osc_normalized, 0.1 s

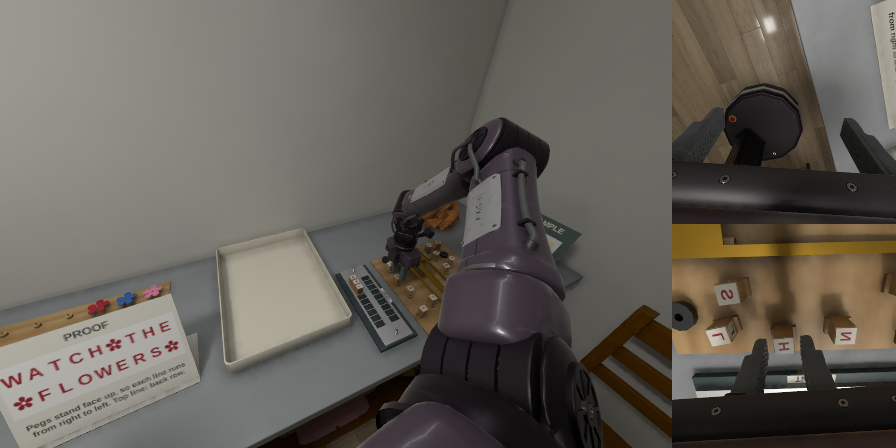R 345 -644 53, 0 0 -100, -93 37 0, 30. L 444 267 292, 0 0 -100, 67 -75 0, 110. Base. Camera 113 -68 665, 54 -61 -58, -75 -66 0

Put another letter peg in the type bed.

[0.002, 0.001, -0.038, 0.000, 0.000, 0.000, 0.46, 0.000, 0.000, 0.000, 0.000, 0.000, 0.000, -1.00, 0.000, 0.000, 0.000]
